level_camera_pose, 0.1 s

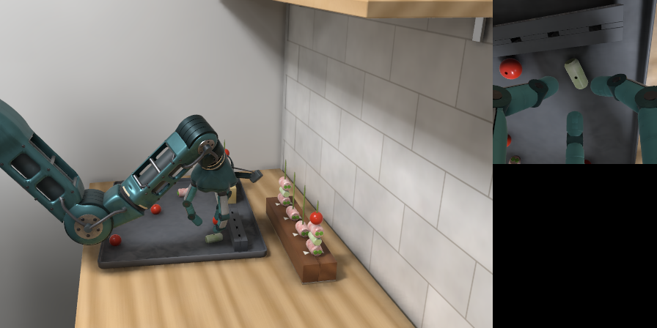R -72 527 1056, -7 99 11, -50 6 -86, 39, tips 0 -28 152, 24 14 152, -24 14 152. Base. Camera 587, 0 35 94, 100 -1 0
R482632514493599511450506414039t500500500i500500500m500500500 B500500500

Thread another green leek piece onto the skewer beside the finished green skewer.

R482635515494599511445506417039
